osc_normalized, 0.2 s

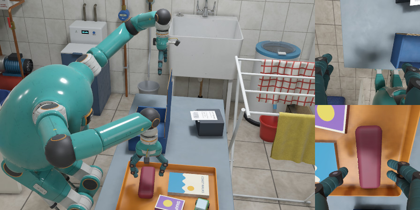R 473 -305 61, -1 1 -100, -100 -9 1, 74, tips 0 -46 145, 12 45 147, -12 45 147. L 457 257 235, 0 0 -100, 0 -100 0, 126, tips 0 75 145, 12 -74 147, -12 -74 147. Base. Camera 597 -1229 902, -9 85 -51, 99 11 2

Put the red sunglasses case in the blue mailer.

[-0.010, -0.005, -0.024, 0.000, 0.000, -0.006, -0.18, 0.000, 0.000, 0.000, 0.000, 0.000, 0.000, 0.000, 0.000, 0.000, 0.000, 0.000, 0.000, 0.000, 0.000, 0.000, -1.00, 0.000, 0.000, 0.000, 0.000, 0.000, 0.000, 0.000, 0.000, 0.000, 0.000, 0.000, 0.000]
